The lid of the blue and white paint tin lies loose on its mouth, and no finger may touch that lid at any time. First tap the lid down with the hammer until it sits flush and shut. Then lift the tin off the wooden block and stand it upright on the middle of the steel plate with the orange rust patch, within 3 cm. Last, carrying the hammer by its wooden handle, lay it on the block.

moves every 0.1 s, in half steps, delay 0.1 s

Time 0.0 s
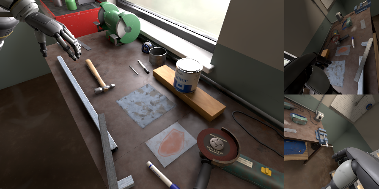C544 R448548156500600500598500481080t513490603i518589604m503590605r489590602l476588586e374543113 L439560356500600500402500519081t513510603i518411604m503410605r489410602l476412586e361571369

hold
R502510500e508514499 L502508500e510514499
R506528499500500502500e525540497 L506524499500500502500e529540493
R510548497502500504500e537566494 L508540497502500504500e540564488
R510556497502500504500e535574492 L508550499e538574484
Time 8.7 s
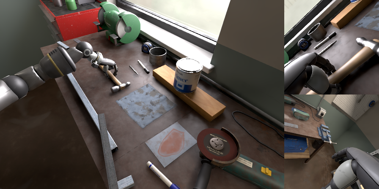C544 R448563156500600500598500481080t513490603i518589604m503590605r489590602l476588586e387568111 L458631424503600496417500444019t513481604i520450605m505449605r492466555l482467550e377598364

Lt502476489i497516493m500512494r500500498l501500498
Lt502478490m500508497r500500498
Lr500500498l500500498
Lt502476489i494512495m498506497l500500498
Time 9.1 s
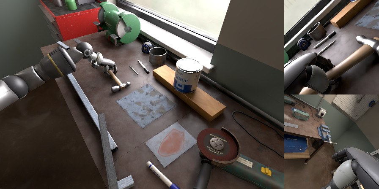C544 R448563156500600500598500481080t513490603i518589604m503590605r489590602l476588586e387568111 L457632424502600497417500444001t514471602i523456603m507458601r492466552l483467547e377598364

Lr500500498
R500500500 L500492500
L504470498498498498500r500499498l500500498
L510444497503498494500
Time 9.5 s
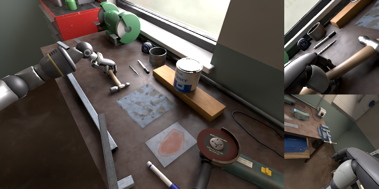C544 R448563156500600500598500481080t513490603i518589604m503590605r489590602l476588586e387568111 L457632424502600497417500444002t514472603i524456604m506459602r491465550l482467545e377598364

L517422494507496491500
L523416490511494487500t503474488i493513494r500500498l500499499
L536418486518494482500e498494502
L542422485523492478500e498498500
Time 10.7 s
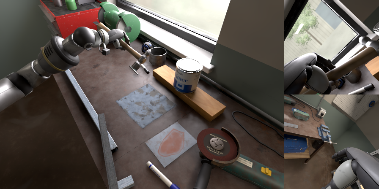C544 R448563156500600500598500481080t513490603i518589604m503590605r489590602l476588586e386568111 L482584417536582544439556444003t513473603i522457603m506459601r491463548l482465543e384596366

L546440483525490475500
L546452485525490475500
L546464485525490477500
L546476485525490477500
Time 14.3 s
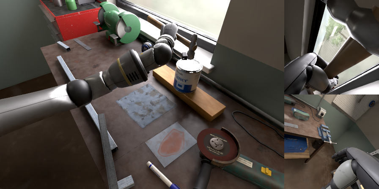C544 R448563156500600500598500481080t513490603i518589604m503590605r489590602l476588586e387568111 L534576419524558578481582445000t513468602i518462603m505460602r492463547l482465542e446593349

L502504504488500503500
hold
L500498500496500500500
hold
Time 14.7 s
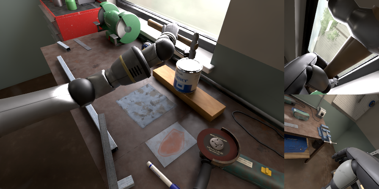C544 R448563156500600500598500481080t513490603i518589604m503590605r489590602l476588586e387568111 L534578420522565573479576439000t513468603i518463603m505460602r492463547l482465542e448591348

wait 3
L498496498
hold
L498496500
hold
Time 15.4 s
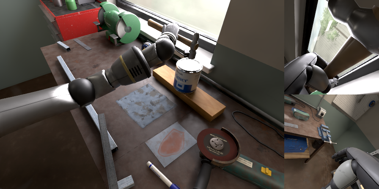C544 R448563156500600500598500481080t513490603i518589604m503590605r489590602l476588586e387568111 L534578420521565573479576439000t513468603i519463603m505460602r492463547l482465542e448591348

L498496500t507475488m498513492
hold
L503498494
L509500489
L512500485
L510500485
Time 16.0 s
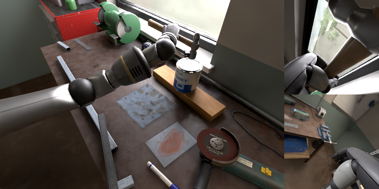C544 R448563156500600500598500481080t513490603i518589604m503590605r489590602l476588586e387568111 L535578419521565573479576439000t513468603i518463603m505460602r492463547l482465542e449591347

L503510494
L495526508
L490534515
L490532515
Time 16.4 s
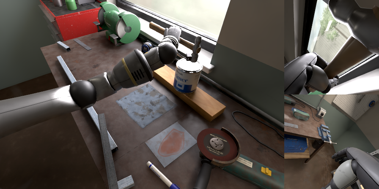C544 R448563156500600500598500481080t513490603i518589604m503590605r489590602l476588586e387568111 L536581418521565573479576439000t513468603i518463603m505461602r492463547l482465542e449592346

L491520509
hold
L500490496t506476489m498513492
L507474489
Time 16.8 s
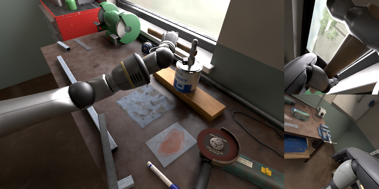C544 R448563156500600500598500481080t513490603i518589604m503590605r489590602l476588586e387568111 L535586420522565573479576439000t513467603i519462603m505461602r492463547l482465542e447594347

L510460483
L508454483
L503478492e504488502
L495516506
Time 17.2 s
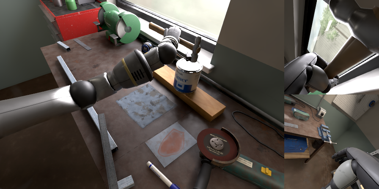C544 R448563156500600500598500481080t513490603i518589604m503590605r489590602l476588586e387568111 L536579418521565573479576439000t513468603i518463603m505461602r492463547l482465542e450591346

L490540517
L490542517
L491526511
L494510503m498514491
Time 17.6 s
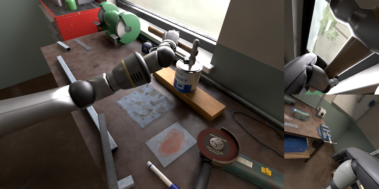C544 R448563156500600500598500481080t513490603i518589604m503590605r489590602l476588586e387568111 L535586420522565573479576439000t513468603i518463603m505461602r492463547l482465542e447593347

L501488494
L508468487
L512456483
L510452481
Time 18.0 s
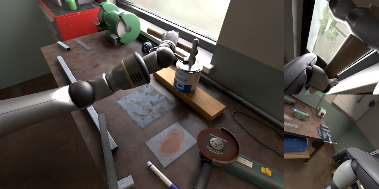C544 R448563156500600500598500481080t513490603i518589604m503590605r489590602l476588586e387568111 L535584420521565573479576438000t513468603i518463603m505461602r492463547l482465542e448593347

L508456487
L503460494
L500470498
hold
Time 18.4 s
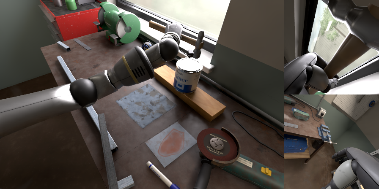C544 R448563156500600500598500481080t513490603i518589604m503590605r489590602l476588586e387568111 L537575417521565573479576439000t513468603i518463603m505462602r492463547l482465542e451589346

hold
hold
hold
hold
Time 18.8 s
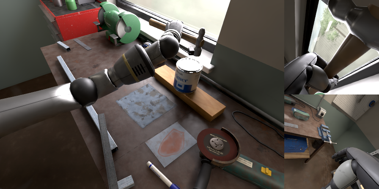C544 R448563156500600500598500481080t513490603i518589604m503590605r489590602l476588586e387568111 L537574417521565573479576439000t513468603i518463603m505462602r492463547l482465542e451589346

Le492486513
Le485476523
L498494500e485474523
L498496498e488474521
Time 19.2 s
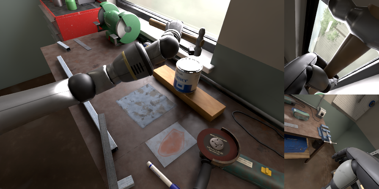C544 R448563156500600500598500481080t513490603i518589604m503590605r489590602l476588586e387568111 L537574417521565573479576439000t513468603i518463603m505462602r492463547l482465542e449586348

Le488474519
Le490474515
Lt506476489e492474513
Le492474513
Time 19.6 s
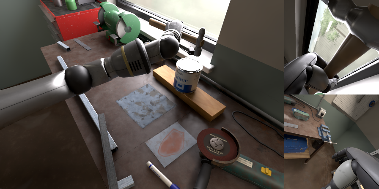C544 R448563156500600500598500481080t513490603i518589604m503590605r489590602l476588586e387568111 L537574417521565573479576439000t513468603i518463603m505462602r492463547l482465542e447581352

Le495474511
Le495474510
Le495476508
Le497476508
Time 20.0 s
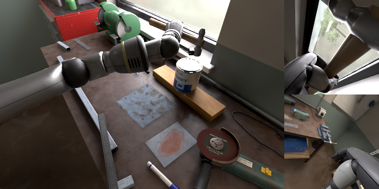C544 R448563156500600500598500481080t513490603i518589604m503590605r489590602l476588586e387568111 L537574417521565573479576439000t512468603i518463603m505462602r492463547l482465542e445575355

Le497478506
hold
hold
hold
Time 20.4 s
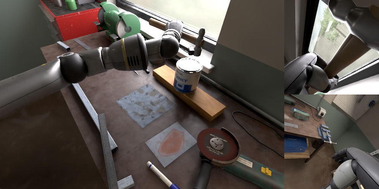C544 R448563156500600500598500481080t513490603i518589604m503590605r489590602l476588586e387568111 L537574417521565573479576439000t512468603i518463603m505462602r492463547l482465542e444572356

hold
L474494501493500507500
L447492504490500517500
L426494510485502523500
L423500508483504526500
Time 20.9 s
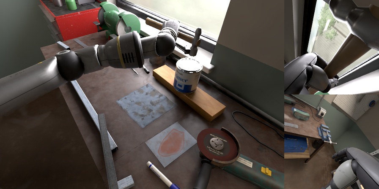C544 R448563156500600500598500481080t513490603i518589604m503590605r489590602l476588586e387568111 L532573418517568571474573436000t513468603i518463603m505462602r492463547l482465542e439571360

L423508508483502530500
L425514508480502532500
L427518508480502534500
L429518508480502534500
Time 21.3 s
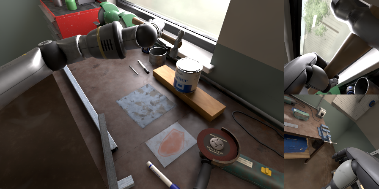C544 R448563156500600500598500481080t513490603i518589604m503590605r489590602l476588586e387568111 L514576419502578563458557430000t513468603i518463603m505462602r492463547l482465542e425566367

L431522508480504532500t505476489i496512494m499512492
L429526508481504530500
L427536508483502530500
L425548508483502530500e455488509
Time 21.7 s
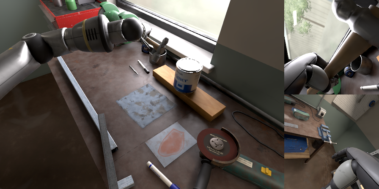C544 R448563156500600500598500481080t513490603i518589604m503590605r489590602l476588586e387568111 L498582421483583552444536425000t513468603i519462604m505462602r492463546l482465542e414561370

L425558508483502528500t504477490i495512493m499511493e453488507
L425564508483502526500e451484505
L420566509485502527500e457482503
L419568509483502526500e462484502
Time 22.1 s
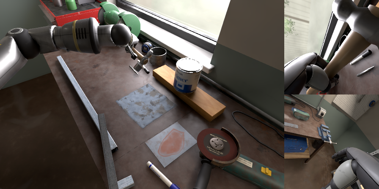C544 R449563156500600500598500481080t513490603i518589604m503590605r489590602l476588586e387568111 L481595422464582544437514423000t514467603i520462604m505462602r492463546l482465542e403558372

L423570508483502526500e466486500
L425568508485502525500e474490501
L431562506485500523500e480494500
L441552506488500519500t502478490
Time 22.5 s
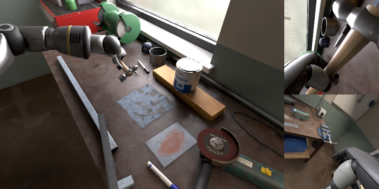C544 R448563156500600500598500481080t513490603i518589604m503590605r489590602l476588586e387568111 L463611424448577536435492424000t514467603i520462604m505462602r492463546l482465542e396555372

L459536504491502513500
L474520501493502507500
L486508500496500504500
hold
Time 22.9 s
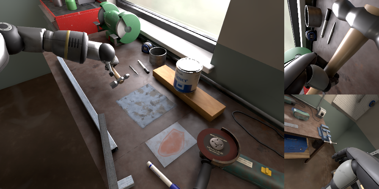C544 R448563156500600500598500481080t513490603i518589604m503590605r489590602l476588586e387568111 L453620425440573532436481425000t514467603i520461604m505462602r492464546l482465542e393554372

hold
L500496500
L500496500496500498500
L500504500490498499500
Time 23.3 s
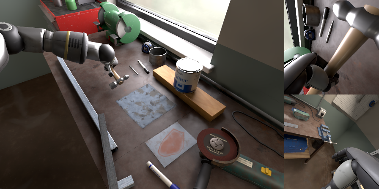C544 R448563156500600500598500481080t513490603i518589604m503590605r489590602l476588586e387568111 L452620425439572532437480425000t514467603i520461604m505463602r492464546l482465542e394554372

L500514500484498500500
L498520500482498500500
L498522500484498500500
L500520498488500501500
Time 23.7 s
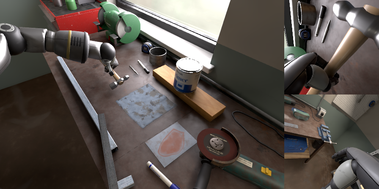C544 R448563156500600500598500481080t513490603i518589604m503590605r489590602l476588586e387568111 L452623425438574525438473427000t514466603i520461604m505463602r492464546l482465542e395555372

L500518498492500499500t501479490i494514492m499510494
L500512500
L500506500
hold
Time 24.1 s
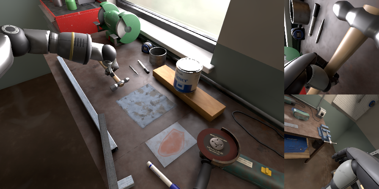C544 R448563156500600500598500481080t513490603i518589604m503590605r489590602l476588586e387568111 L452628425437575521438468428000t514466603i520461604m505462602r492464546l482465542e397556372

L500498498i494515492m499509494
hold
hold
L500500500500500500500t501484493i495512494m499506496
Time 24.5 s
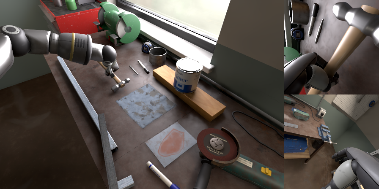C544 R448563156500600500598500481080t513490603i518589604m503590605r489590602l476588586e387568111 L452628424437575521438469428000t514466603i520461604m505463602r492463546l482465542e397556372

Lt500494498i498504498m500502499
Lt500501500i500499500m500499500
hold
Lm500499500
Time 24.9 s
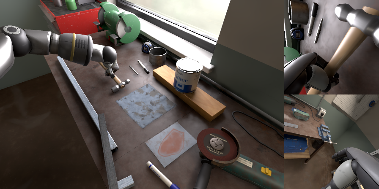C544 R448563156500600500598500481080t513490603i518589604m503590605r489590602l476588586e387568111 L452629424437575521439469428000t514468603i520459605m505462602r492463546l482465542e398557372

Lt500500499i500500499m500499500r500500499
Lt500502500i500498499m500497500
Lt499508500i501490500m500489501r500501502l500501502
Lt499513501i500484500m500480502r500501503l501502504
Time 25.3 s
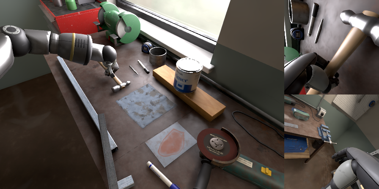C544 R448563156500600500598500481080t513490603i518589604m503590605r489590602l476588586e387568111 L452628424437575521438469428000t514469603i521458604m505461602r492463546l482465542e397556372

Lt499514501i500483501m500476501r500502506l500501503
L500498500t499514501i499485501m499475499r500501503l501501505
Lt499513501i499488501m498478498
Lt500512500i499489500m498481497r500502503
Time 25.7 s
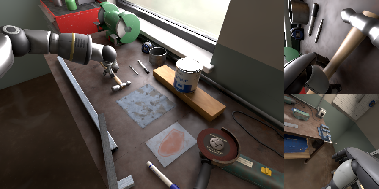C544 R448563156500600500598500481080t513490603i518589604m503590605r489590602l476588586e387568111 L452628424437575521438468428034t513484604i521440605m505435604r492465551l482467546e397556372

Lt500507500i499491500m499487498
Lt500503500i499494500m501500501l500500501
Lt500499500i500497500m502509503r500500501l500500501
Li500499500m501512503r500499501l500500501
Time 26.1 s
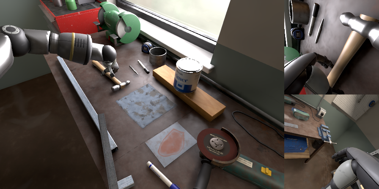C544 R448563156500600500598500481080t513490603i518589604m503590605r489590602l476588586e387568111 L452628424437575521438469428059t513494604i520428605m504416602r492467554l482467549e397556372

hold
Lm500504501
Li501500500r500500501
hold
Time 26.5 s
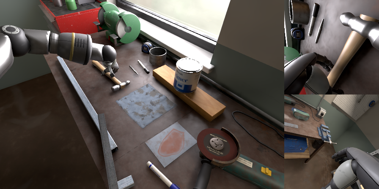C544 R448563156500600500598500481080t513490603i518589604m503590605r489590602l476588586e387568111 L452628424437575521438469428052t513493604i519428605m505428605r492466555l482467550e397556372

hold
Li501501500
L500502500
L500504498
hold
L500504500
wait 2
L504490498t500503500i501496501m500497500
L509476495t500507500i501491500m500494500
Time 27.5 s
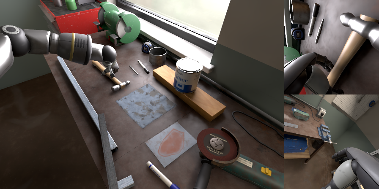C544 R448563156500600500598500481080t513490603i518589604m503590605r489590602l476588586e387568111 L452628424438575521438469428051t513493604i520430605m505429605r492467556l482467550e397556372

L517458492498498496500t500510500i500489500m500490500
L526446487499496492500t500511500i499489500m500489500
L536442480502492486500t500508500
L549442471504486478500
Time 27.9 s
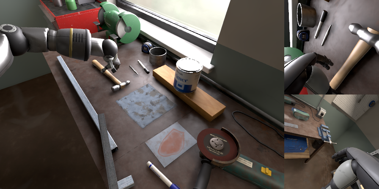C544 R448563156500600500598500481080t513490603i518589604m503590605r489590602l476588586e387568111 L456620423440577520438470427071t512502604i520417606m505419606r492467556l482467550e397555372

L563446459507480473500
L574452450507476469500e528520501
L582460447510472467500
L585464445512470467500
